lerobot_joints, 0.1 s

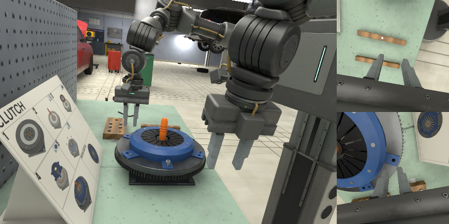R joints 104 21 -123 86 -63 15 -100, 584 -215 129, 0 1 -100, 96 -27 0, 20. L joints 109 34 -109 102 -70 19 -126, 526 216 212, -4 -17 -98, -97 25 -1, 40. Torso joints 797. Base. Camera 789 509 406, -41 -86 -29, -91 39 12
{"right_j1.pos": 104.1, "right_j2.pos": 20.9, "right_j3.pos": -122.7, "right_j4.pos": 86.0, "right_j5.pos": -63.0, "right_j6.pos": 15.1, "right_j7.pos": -99.6, "right_grip.pos": 18, "left_j1.pos": 109.0, "left_j2.pos": 34.3, "left_j3.pos": -109.4, "left_j4.pos": 102.2, "left_j5.pos": -69.6, "left_j6.pos": 19.3, "left_j7.pos": -125.7, "left_grip.pos": 36, "t1.pos": 797.3, "forward.pos": 0.0, "left.pos": 0.0, "turn_left.pos": 0.0}

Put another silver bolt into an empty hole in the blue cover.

{"right_j1.pos": 104.2, "right_j2.pos": 25.6, "right_j3.pos": -125.6, "right_j4.pos": 82.7, "right_j5.pos": -62.0, "right_j6.pos": 16.3, "right_j7.pos": -107.3, "right_grip.pos": 18, "left_j1.pos": 109.0, "left_j2.pos": 34.2, "left_j3.pos": -109.4, "left_j4.pos": 102.2, "left_j5.pos": -69.6, "left_j6.pos": 19.3, "left_j7.pos": -125.6, "left_grip.pos": 36, "t1.pos": 797.3, "forward.pos": 0.0, "left.pos": 0.0, "turn_left.pos": 0.0}
